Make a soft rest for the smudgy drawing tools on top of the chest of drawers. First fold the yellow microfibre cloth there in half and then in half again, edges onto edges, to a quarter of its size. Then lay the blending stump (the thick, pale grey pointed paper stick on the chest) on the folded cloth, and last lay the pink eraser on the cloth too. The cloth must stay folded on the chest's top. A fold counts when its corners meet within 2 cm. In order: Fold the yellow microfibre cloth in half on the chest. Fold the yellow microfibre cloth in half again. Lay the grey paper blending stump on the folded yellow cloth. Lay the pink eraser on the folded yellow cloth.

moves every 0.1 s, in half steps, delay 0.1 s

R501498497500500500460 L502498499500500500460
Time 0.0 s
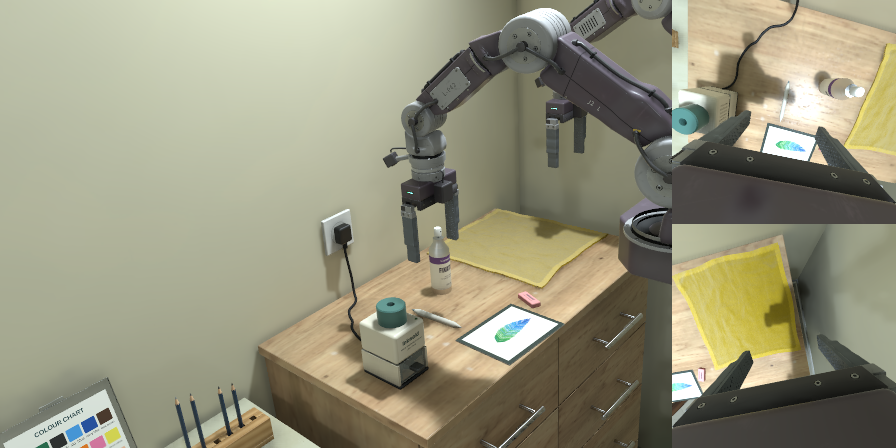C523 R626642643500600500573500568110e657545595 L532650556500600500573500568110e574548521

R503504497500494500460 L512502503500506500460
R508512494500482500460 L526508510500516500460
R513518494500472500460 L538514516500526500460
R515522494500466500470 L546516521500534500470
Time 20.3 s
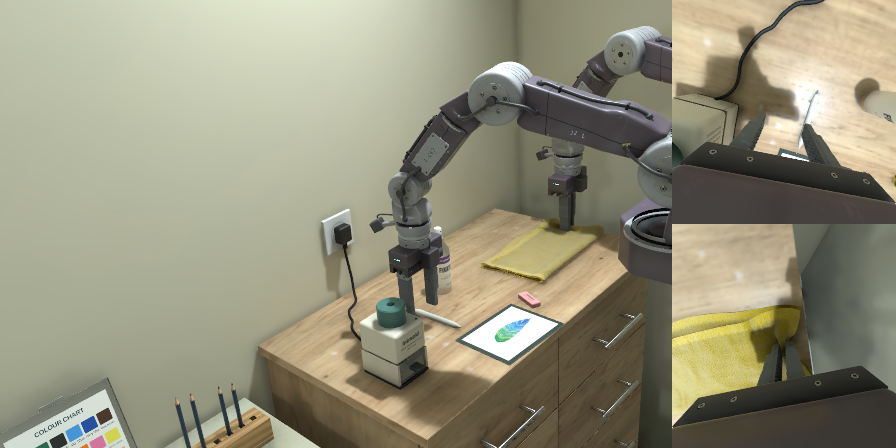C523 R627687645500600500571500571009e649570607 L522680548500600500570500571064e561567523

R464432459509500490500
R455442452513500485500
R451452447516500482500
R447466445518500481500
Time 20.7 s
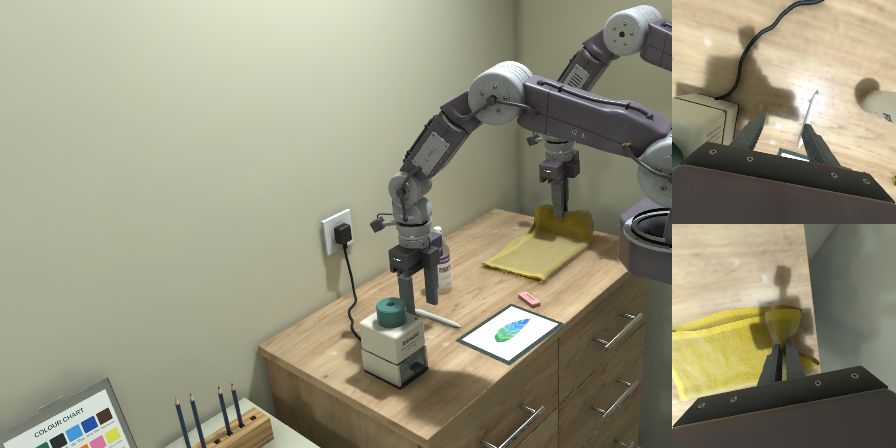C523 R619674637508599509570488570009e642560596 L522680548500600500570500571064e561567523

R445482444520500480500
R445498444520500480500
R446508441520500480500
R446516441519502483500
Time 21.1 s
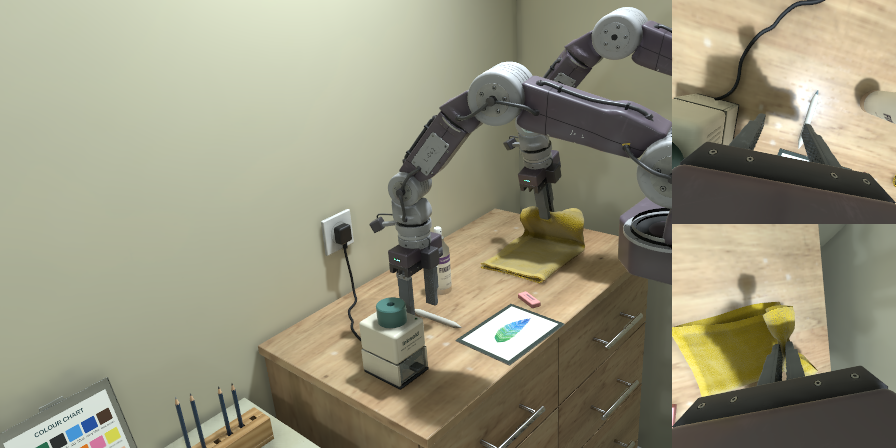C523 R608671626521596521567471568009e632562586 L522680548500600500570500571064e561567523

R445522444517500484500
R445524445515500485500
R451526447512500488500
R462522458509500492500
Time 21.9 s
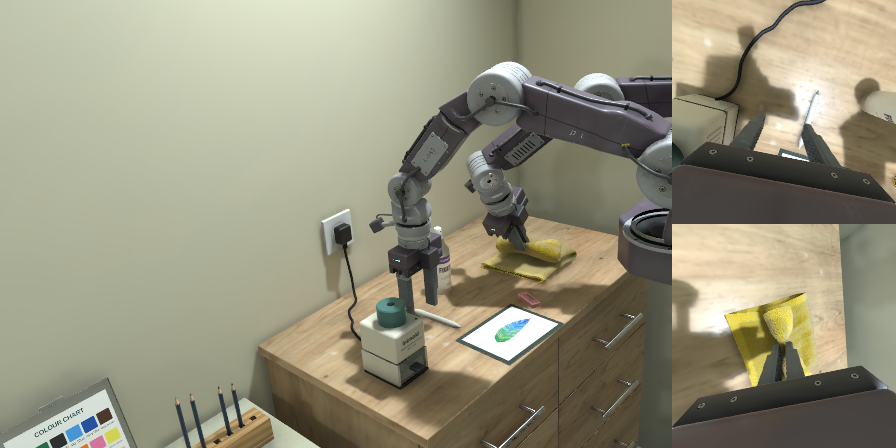C523 R589679607537585538560447560009e616587568 L522680548500600500570500571064e561567523

R504498500500500500500
hold
R502500499
R493506490
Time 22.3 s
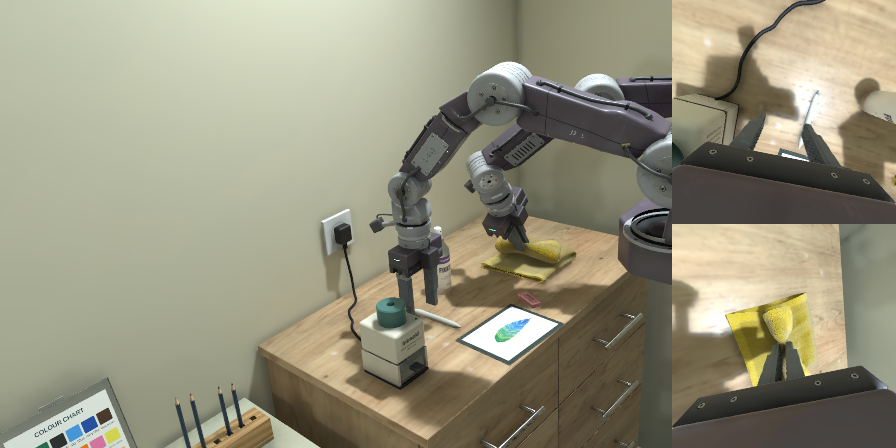C523 R589679607537585538560447560009e616588568 L522680548500600500570500571064e561567523

R482514479
R482522479
R490528487
R498520495
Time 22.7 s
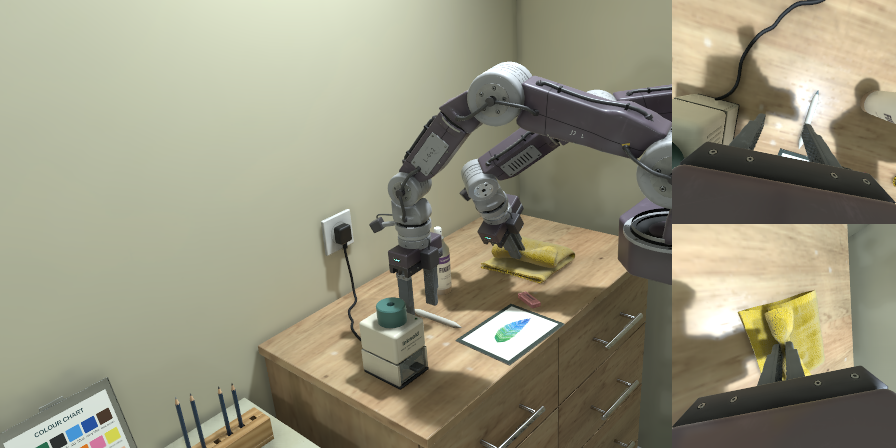C523 R585684604538585538560447560009e616597565 L522680548500600500570500571064e561567523

R501508497
hold
hold
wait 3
R505498502
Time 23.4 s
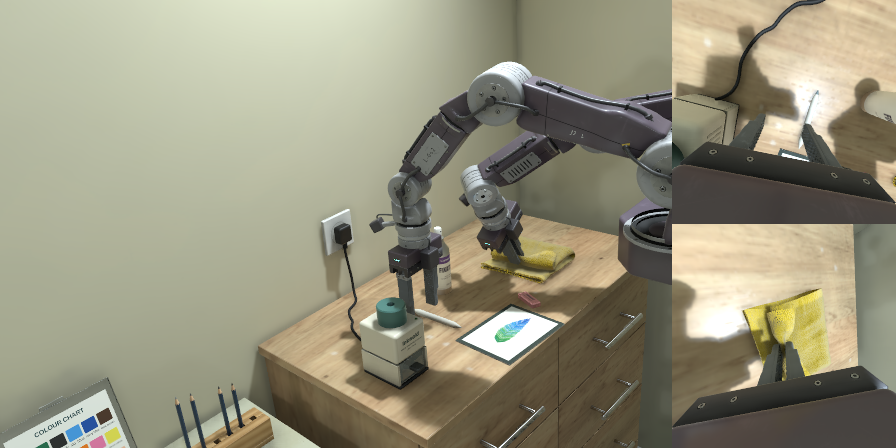C523 R585685603537585538560447560009e616599565 L522680548500600500570500571064e561567523

hold
hold
hold
R503498501500500500540
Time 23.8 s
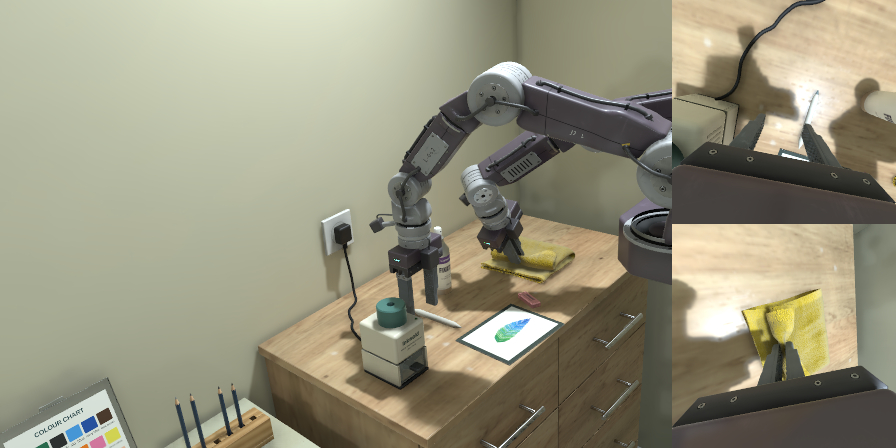C523 R585685604537585538560447560009e616598565 L522680548500600500570500571064e561567523

R503498501500500500540
R504500498500500500540
R504498498500500500522
hold
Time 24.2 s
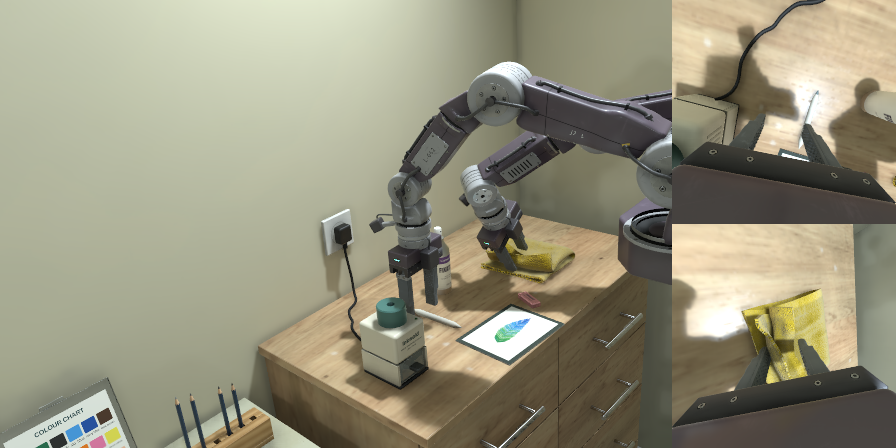C523 R585685604538585538560447560051e616599565 L522680548500600500570500571064e561567523

hold
hold
hold
R497472493 L502498499500500500469
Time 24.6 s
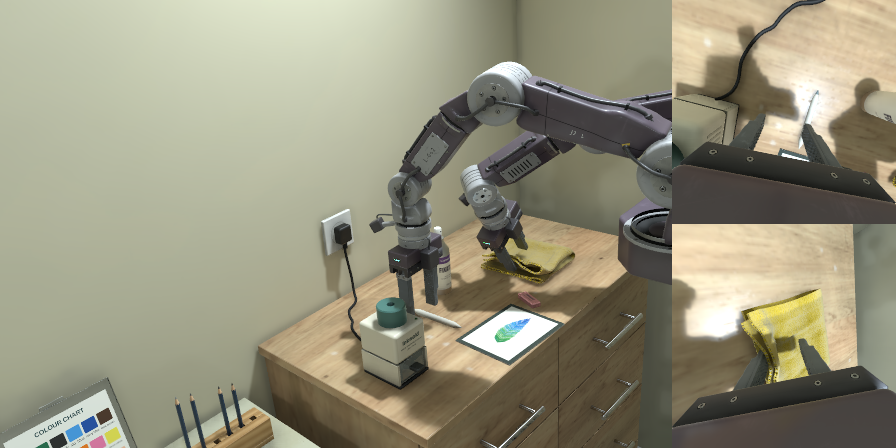C523 R585685604538585538560447560051e616599565 L522680548500600500570500571064e561567523

R492446486 L505498502
R500428491497500503500 L523498518
R515428504492500508500 L542496536
R543448527486500513500 L547496543
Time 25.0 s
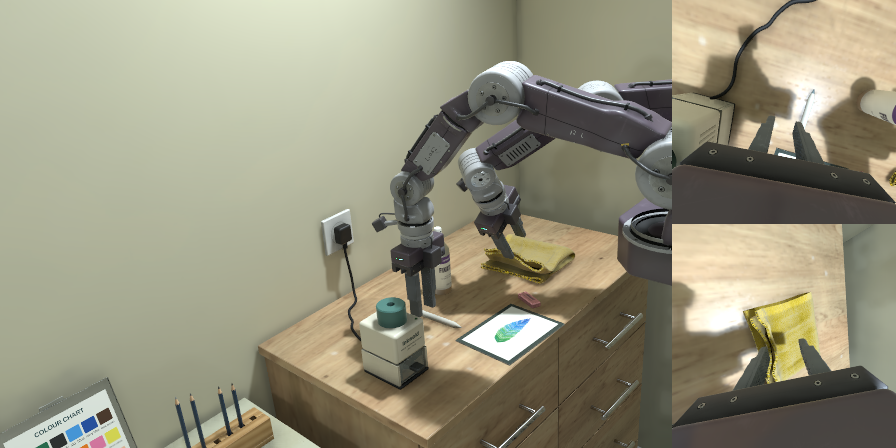C523 R584672602535587536561450561051e616583565 L526680552500600500570500571033e563566525

R567472547483500516500 L540496537
R579484555481500517500 L522498521
R581486554479500518500 L508498508
R578484553480500520500
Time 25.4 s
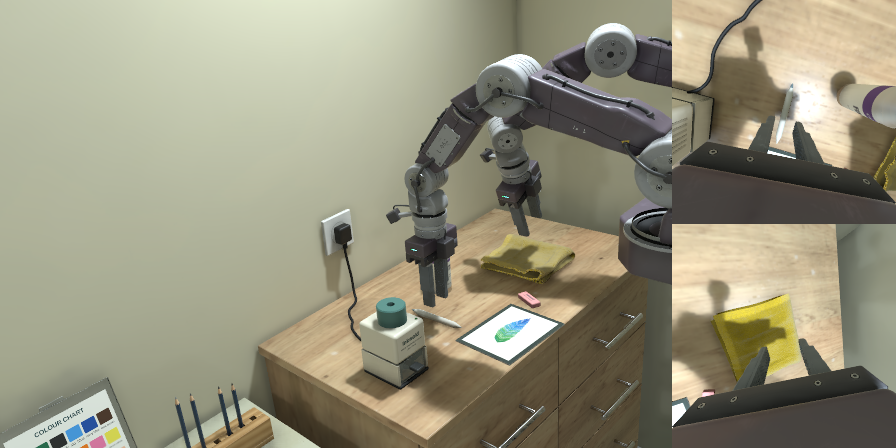C523 R599668613523594523566467567051e627561577 L531680557500600500570500571033e565566528

R576484554482502519500
R576484554481502517500
R576484554481500517500
R570486550483500516500
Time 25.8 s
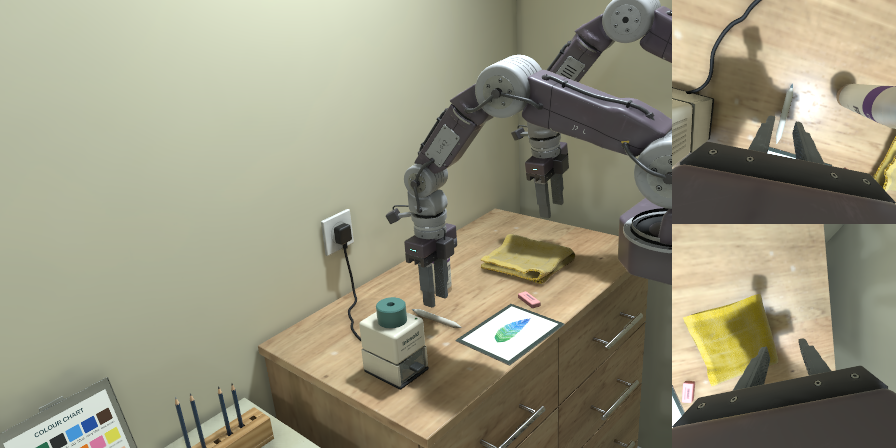C523 R615664625509599510570487570051e642551588 L531680557500600500570500571033e565566528

R561486545486500513500
R548488536490500511500
R535492526492498508500
R520494511495498504500
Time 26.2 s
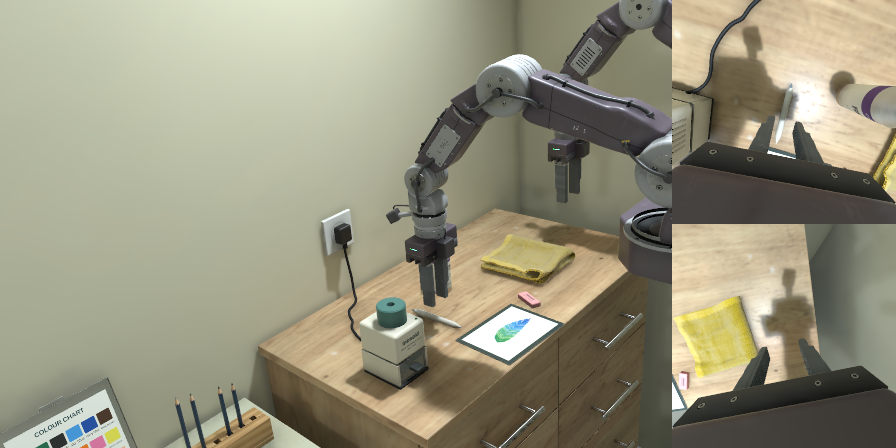C523 R625662633500600501571499571051e652549596 L531680557500600500570500571033e565566528

R507496501498500501500
hold
hold
R502500499
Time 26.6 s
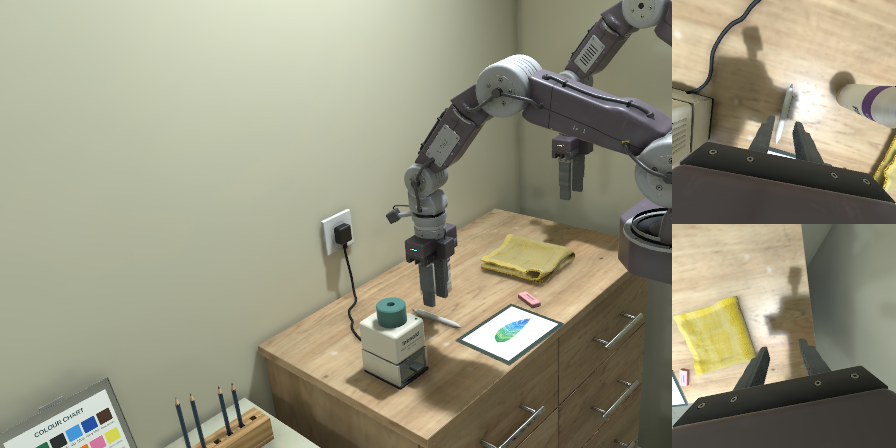C523 R626662634500600500571500571051e653549596 L531680557500600500570500571033e565566528

R498500496502500499483
R479504481503500497500
R453510462505500496500
R432516449507500495500
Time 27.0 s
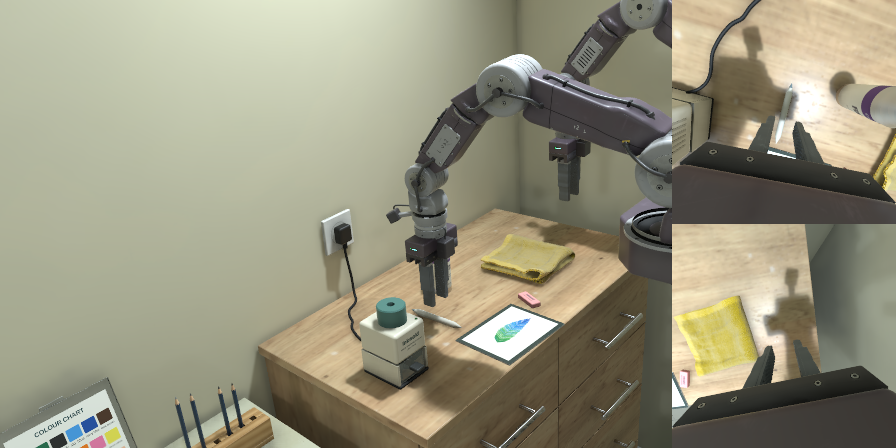C523 R623663631501600501571498571034e651550595 L531680557500600500570500571033e565566528

R421518441506500493500
R415518437506500493500 L501500497
R415518437507500495500
R418518438507500495500
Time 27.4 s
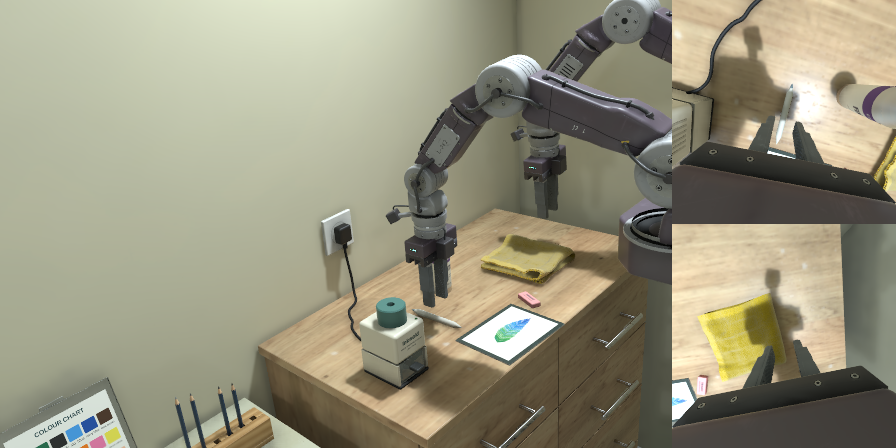C523 R603667618507599507570490570034e636556585 L531680557500600500570500571033e565566528

R418518438507500495500
R418518438507500495500
R418520438507500495500
R425530443507500495500
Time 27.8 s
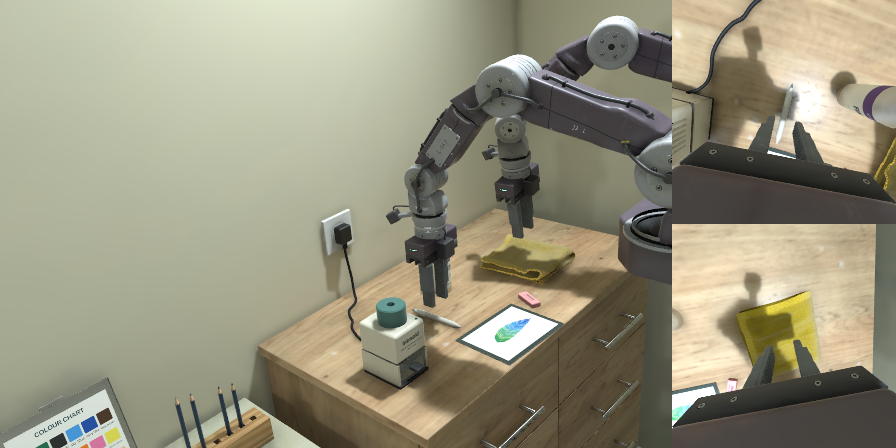C523 R585672604513598512570483570034e624567576 L531680557500600500570500571033e565566528

R435544452505500496500
R462560473504500498500
R490570493
R503560503
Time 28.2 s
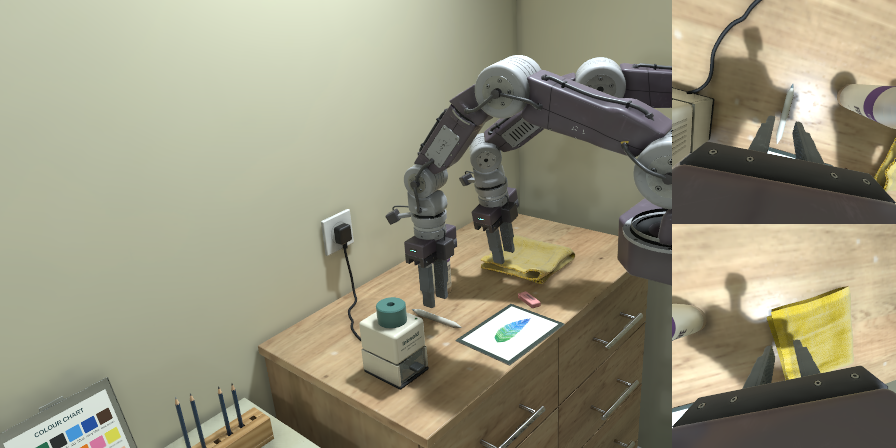C523 R576684598516598515569478569034e618583571 L531680557500600500570500571033e565566528

R506540504
R503518503
R503506501
hold
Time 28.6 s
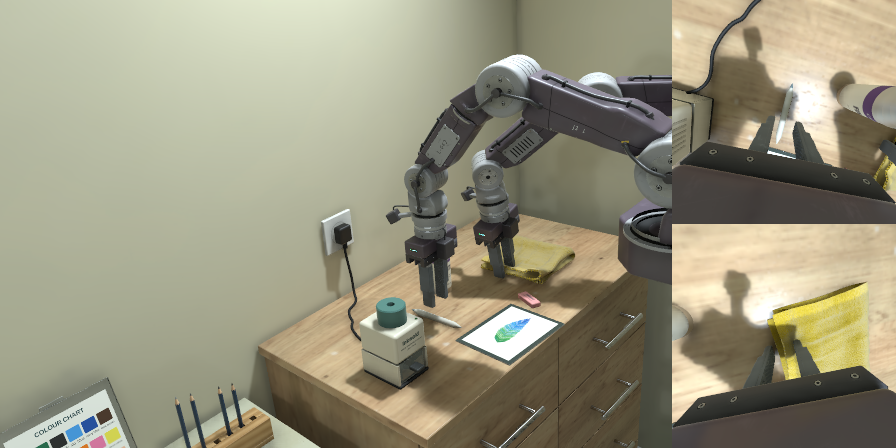C523 R576689598515598515569479569034e617588571 L531680557500600500570500571033e565566528

hold
R503498501500500500493
hold
hold
R502500499498500501493
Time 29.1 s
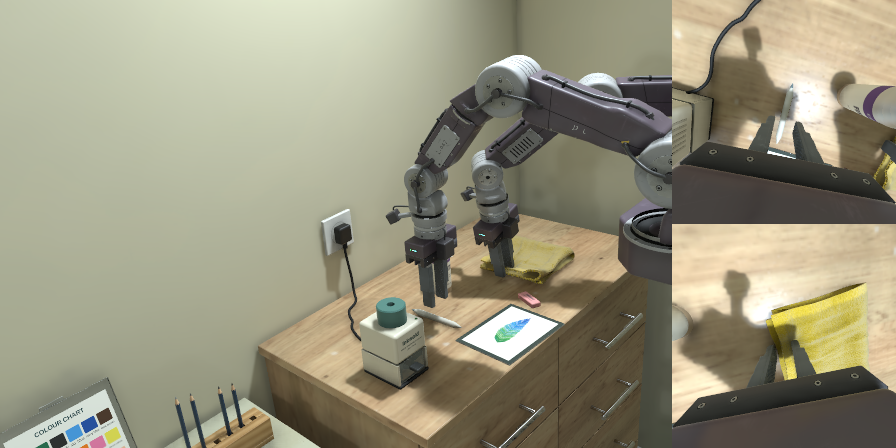C523 R576689598515598515569479569027e617588571 L531680557500600500570500571033e565566528

hold
R504500498501500502493
hold
R502500499500500500495
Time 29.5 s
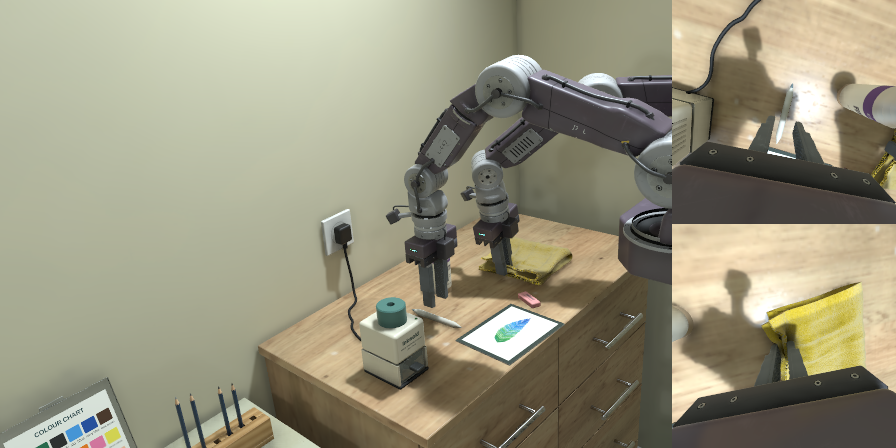C523 R576689598515598515569479569014e617587571 L531680557500600500570500571033e565566528

hold
R504502498498500501497
hold
hold
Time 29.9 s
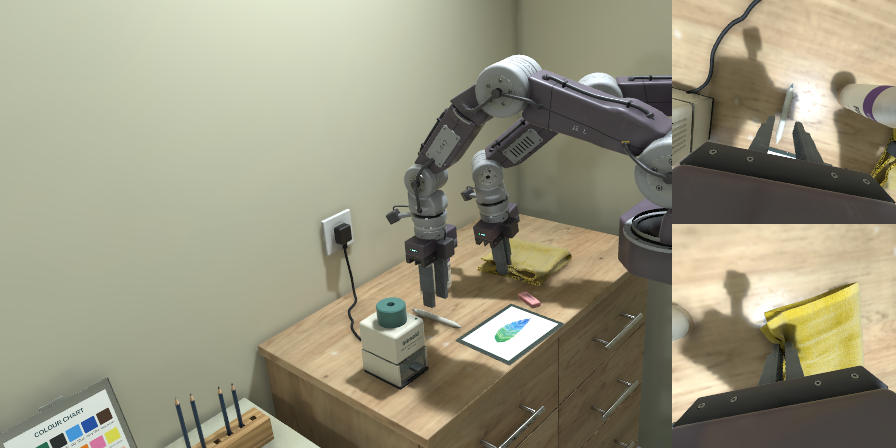C523 R576689598515598515569479569008e617587572 L531680557500600500570500571033e565566528

R502502499500500500500
R502502499500500500497
R502502499500500500504
R502502499500500500504
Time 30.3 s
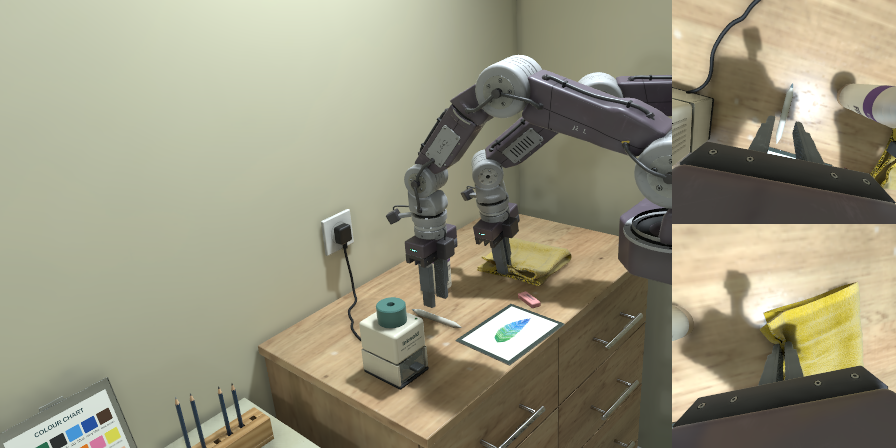C523 R576689598515598515569479569007e617588572 L531680557500600500570500571033e565566528

hold
hold
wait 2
R506486504
R508470508
